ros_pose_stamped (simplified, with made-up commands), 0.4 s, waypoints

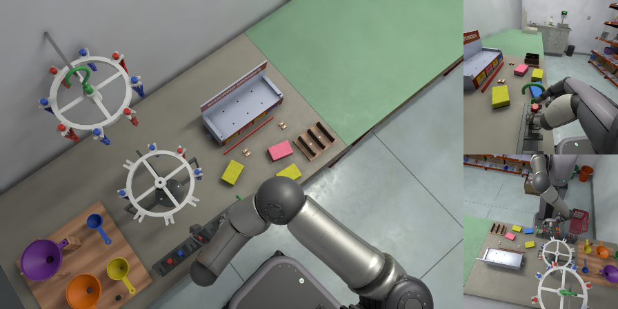R 422 -76 95, 57 -32 -76, -48 -87 0, 13, tips 12 21 105, 13 57 105, 5 36 62, -8 34 55. Base. Camera 331 9 1092, 21 -20 -96, -70 -72 0
pose: {position: {x: 0.4225, y: -0.0760, z: 0.0950}, orientation: {x: 0.907, y: -0.235, z: 0.339, w: 0.087}}
gripper: {position: 0.0129}
thumb: {thumb_x: 0.0124, thumb_y: 0.0211, thumb_z: 0.1046}
index: {index_x: 0.0126, index_y: 0.0572, index_z: 0.1055}
middle: {middle_x: 0.0055, middle_y: 0.0360, middle_z: 0.0623}
ring: {ring_x: -0.0083, ring_y: 0.0339, ring_z: 0.0551}
base: {forward: 0.0000, left: 0.0000, turn_left: 0.000}

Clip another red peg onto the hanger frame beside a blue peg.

pose: {position: {x: 0.4224, y: -0.0760, z: 0.0950}, orientation: {x: 0.907, y: -0.235, z: 0.339, w: 0.087}}
gripper: {position: 0.0042}
thumb: {thumb_x: 0.0124, thumb_y: 0.0271, thumb_z: 0.1046}
index: {index_x: 0.0126, index_y: 0.0512, index_z: 0.1055}
middle: {middle_x: 0.0054, middle_y: 0.0362, middle_z: 0.0620}
ring: {ring_x: -0.0083, ring_y: 0.0338, ring_z: 0.0552}
